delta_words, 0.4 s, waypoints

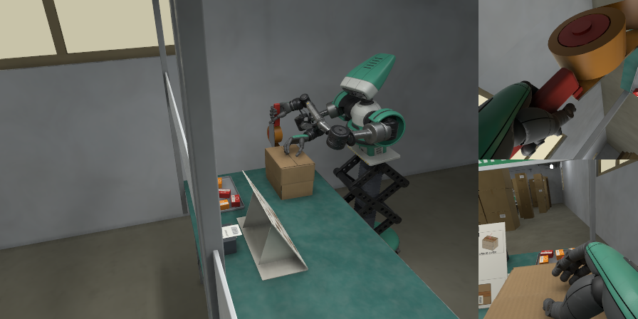R 250 805 1653, -33 62 -71, -93 -33 14, 34, tips 15 23 124, 21 71 126, 4 71 125, -12 72 121, -28 73 110. L 138 664 1832, -89 16 -43, 33 -42 -85, 0, tips 43 -62 115, 20 -37 97, 6 -29 76, -8 -24 74, -17 -27 80. Base. Camera 1021, -2 45 89, 100 5 0

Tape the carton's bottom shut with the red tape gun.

R down 5 near 1 tipaway 0 open 3t497498500r500500500l497499500 L up 31 near 3 tipnear 3 tipright 1t496496499i498508494m500499500r499498499l502500499 B500500500
